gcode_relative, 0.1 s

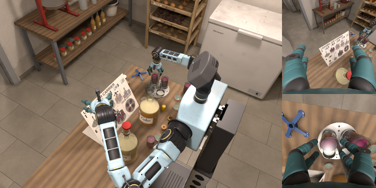R 508 -477 877, 0 0 -100, -99 -15 0, 54, tips 19 -35 131, 19 35 131, -19 35 131, -19 -35 131. L 471 240 1306, 63 -53 -57, -64 -76 0, 112, tips 19 66 131, 19 -66 131, -19 -66 131, -19 66 131. Base. Camera -41 764 2198, 31 -57 -76, -86 -51 4

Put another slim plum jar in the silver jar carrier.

T1 G91 G1 X4.7 Y0.5 Z11.3 A-1.9 B-0.6 C3.2 S53.9
